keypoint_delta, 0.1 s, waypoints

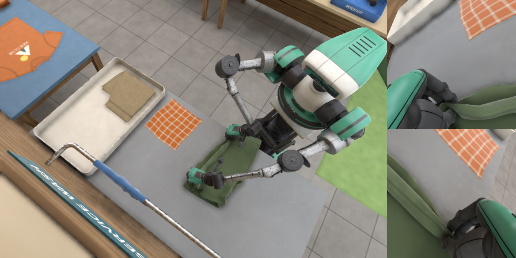R 295 1198 473, 15 98 -10, -84 18 51, 0, tips 21 45 122, 21 61 126, 4 56 124, -13 54 121, -28 56 109. L 80 1194 253, 0 100 1, 91 1 -41, 0, tips 11 -47 120, 22 -55 125, 3 -59 126, -12 -53 122, -28 -55 110. Base. Camera 1234, 5 91 41, 100 -6 0

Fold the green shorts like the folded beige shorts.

R498500502510498494490502506t494488503i500499499m500504501r501506500l500506500 L496498501509500494491500502t504512504i499496501m501500499r500493499l500494500 B500500500
